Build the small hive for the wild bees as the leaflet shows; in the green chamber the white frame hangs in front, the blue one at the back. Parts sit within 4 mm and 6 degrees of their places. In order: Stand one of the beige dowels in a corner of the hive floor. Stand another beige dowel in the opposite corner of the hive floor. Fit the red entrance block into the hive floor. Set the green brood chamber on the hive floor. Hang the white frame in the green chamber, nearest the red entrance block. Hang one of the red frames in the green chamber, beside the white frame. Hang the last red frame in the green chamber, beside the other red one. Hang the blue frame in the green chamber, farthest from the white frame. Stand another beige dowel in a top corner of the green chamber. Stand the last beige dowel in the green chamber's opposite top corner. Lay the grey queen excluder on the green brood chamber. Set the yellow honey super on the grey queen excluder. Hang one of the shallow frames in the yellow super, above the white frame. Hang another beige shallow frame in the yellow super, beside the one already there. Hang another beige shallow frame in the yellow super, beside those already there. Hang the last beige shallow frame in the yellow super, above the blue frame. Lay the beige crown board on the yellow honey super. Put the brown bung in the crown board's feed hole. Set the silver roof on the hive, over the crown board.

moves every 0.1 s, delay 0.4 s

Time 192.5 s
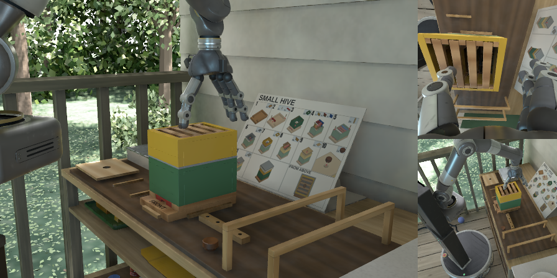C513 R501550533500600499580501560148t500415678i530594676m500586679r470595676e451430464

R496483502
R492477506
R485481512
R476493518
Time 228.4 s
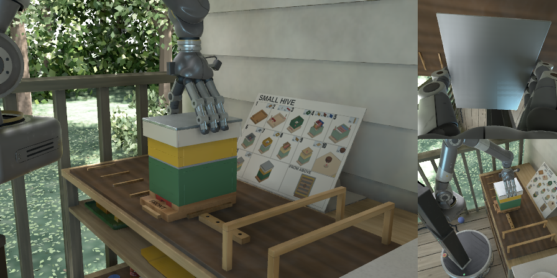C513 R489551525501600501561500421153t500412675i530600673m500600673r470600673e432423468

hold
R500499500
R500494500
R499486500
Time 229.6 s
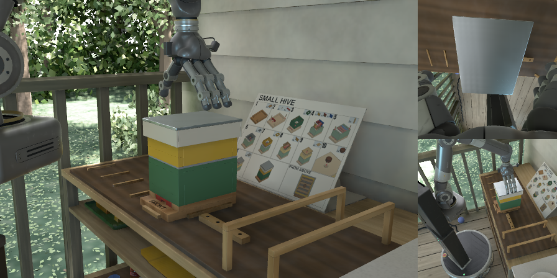C513 R487537524502600501561500421153t500381656i530619660m500617661r470618660e425419462

R499499499
hold
hold
hold
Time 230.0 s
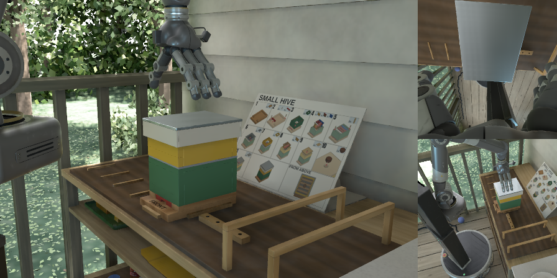C513 R481532520501600500561500421153t500381656i530619660m500617661r470618660e420416457

hold
hold
hold
hold
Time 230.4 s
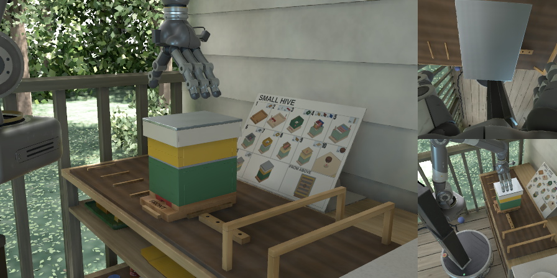C513 R481532519500600500561500421153t500381656i530619660m500617661r470618660e419416457

hold
hold
hold
hold
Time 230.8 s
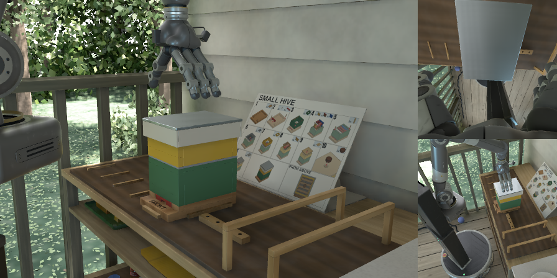C513 R481532519500600500561500421153t500381656i530619660m500617661r470618660e420416457

done
